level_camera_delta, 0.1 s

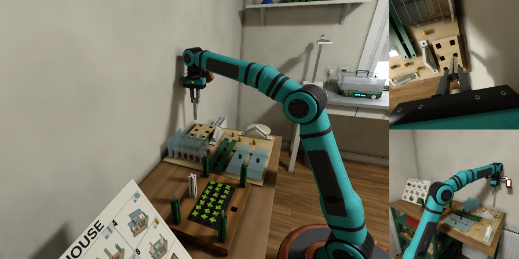R -13 411 1095, 0 100 0, -91 0 42, 19. Camera 620, -2 47 88, 100 4 0

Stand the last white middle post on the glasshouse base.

R511466447500500500481
